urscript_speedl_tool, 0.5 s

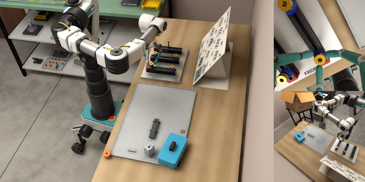R -41 1302 1449, 0 100 0, -97 0 -23, 31, tips 0 -22 199, 19 11 199, -19 11 200. Base. Camera 1375, -7 72 69, 100 9 0

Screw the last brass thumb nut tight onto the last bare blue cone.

speedl(in_tool([0.000, 0.000, 0.000, -0.01, 0.00, -2.19]), a=5)
rq_move(209)
set_thumb([0.000, 0.000, 0.000])
set_index([0.000, 0.000, 0.000])
set_middle([0.000, 0.000, 0.000])
set_base([0.000, 0.000, 0.000])
